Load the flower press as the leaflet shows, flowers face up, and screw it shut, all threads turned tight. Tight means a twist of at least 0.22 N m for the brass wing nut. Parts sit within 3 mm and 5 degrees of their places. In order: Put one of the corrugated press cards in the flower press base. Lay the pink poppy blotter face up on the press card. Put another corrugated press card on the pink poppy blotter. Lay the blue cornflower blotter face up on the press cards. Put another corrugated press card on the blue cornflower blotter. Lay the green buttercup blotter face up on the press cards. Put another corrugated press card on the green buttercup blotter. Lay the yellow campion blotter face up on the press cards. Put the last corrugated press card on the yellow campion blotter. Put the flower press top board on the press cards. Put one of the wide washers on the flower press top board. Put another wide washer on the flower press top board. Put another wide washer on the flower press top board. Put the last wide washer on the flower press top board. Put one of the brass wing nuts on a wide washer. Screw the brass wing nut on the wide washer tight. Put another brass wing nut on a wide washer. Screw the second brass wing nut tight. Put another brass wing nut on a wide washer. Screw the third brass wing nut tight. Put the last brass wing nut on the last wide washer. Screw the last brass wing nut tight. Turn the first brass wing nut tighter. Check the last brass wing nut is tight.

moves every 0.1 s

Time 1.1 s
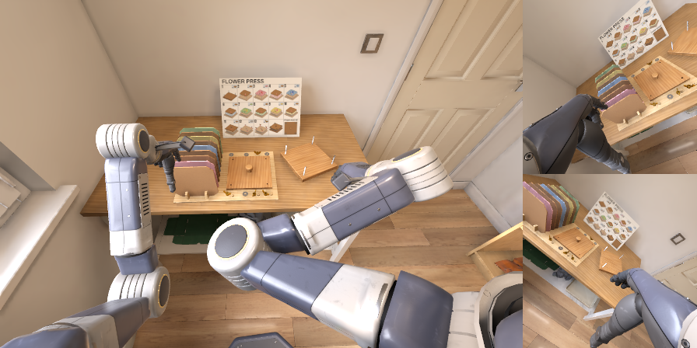C548 R549613336500600500490500599096t515488623i521606624m504606625r487607622l472604602e488588288 L434616360499600500511500401070t515511623i515396624m506457575r490460567l479461561e435620282 E494548

L500511518499501512500t500488501i500511501
L500519531499502520500t500485501i500515501
R501500499 L500526542498503527500t500487500i500513500
L500529547498503530500t500487500i500513500
L499529547499503530500t500486500i500512500
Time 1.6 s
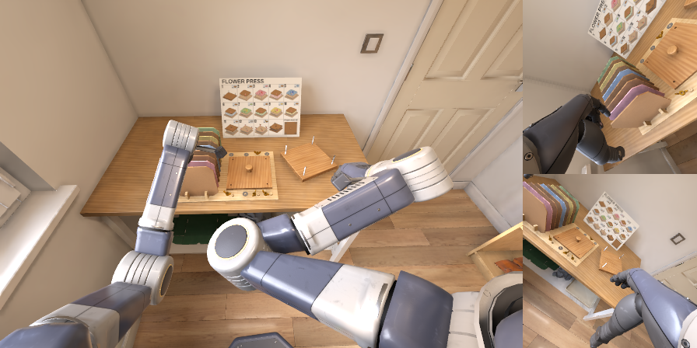C548 R549613336500600500490500599096t515488623i521606624m504606625r487607622l472604602e488588288 L431628381456590497506500400039t515491624i515417625m506456574r490460566l478461560e437616288 E494548

L500524539499503525500t500487500i500512500
L500518527500502519500t500489500i500512500
L499510515501502511500t500491500i500512500
L500503505501501504500t500492500i500512500
Lt500491500i500505500
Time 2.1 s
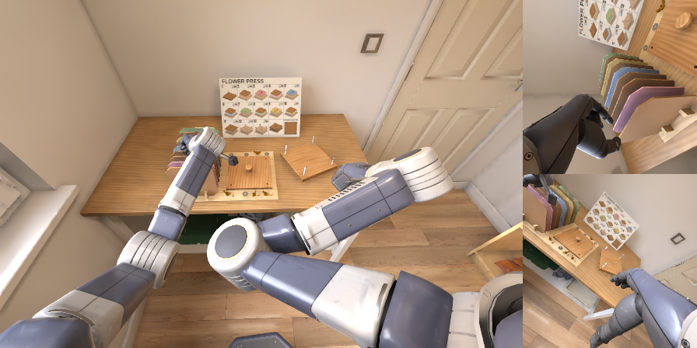C548 R549613336500600500490500599096t515488623i521606624m504606625r487607622l472604602e488588288 L430635392435576497504500400014t515475624i515435626m506456574r490460566l478461560e440609294 E494548

Lt500491500i500505500
Lt500497499i501505499l501500499
Lt501488496i503517495m500500497r500500498l501500498
Lt500498499i500503499m500501500r500500501l501500500
L500499498t501488497i501509497m500500498r500500499l500500499
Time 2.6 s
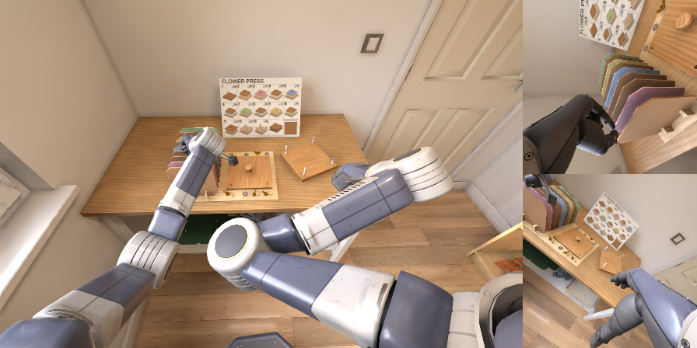C548 R549613336500600500490500599096t515488623i521606624m504606625r487607622l472604602e488588288 L430635392436576498504500400000t516464622i517446623m506457573r490460565l479461559e440609294 E494548

Lt499504502i498492503m500500502r500500501l500500501
Lt500497499i500503499m500499500r500500499l500500499
Lt501489496i502511495m500500497r500499498l500500498
Lt499504501i499495501m500500501r500500501l500500501
L501501498t499507503l500500501
